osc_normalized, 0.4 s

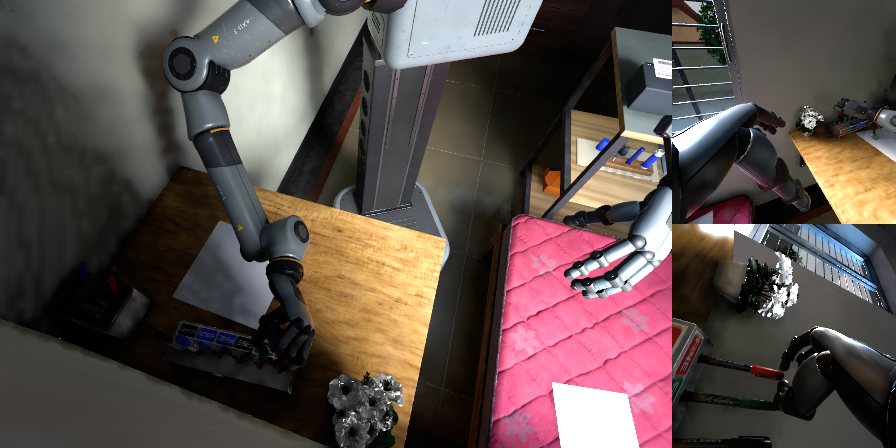R 566 -451 156, 69 -70 -17, 71 63 31, 5, tips 17 29 108, 25 58 109, 6 44 68, -13 42 61. L 523 45 265, -21 -60 -77, -83 52 -18, 96, tips 17 13 122, 29 -106 123, 6 -107 125, -18 -107 121. Base. Camera 686 -356 754, -50 10 -86, 21 98 -1

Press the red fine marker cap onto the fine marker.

[0.084, 0.077, 0.054, 0.000, 0.000, 0.000, 0.84, 0.000, 0.000, 0.000, 0.000, 0.012, 0.000, 0.000, -0.001, 0.026, 0.000, -0.004, 0.023, 0.000, 0.000, 0.000, 0.000, 0.000, 0.000, -1.00, 0.000, 0.000, 0.000, 0.000, 0.000, 0.000, 0.000, 0.000, 0.000, 0.000, 0.000, 0.000, 0.000, 0.000, 0.000]
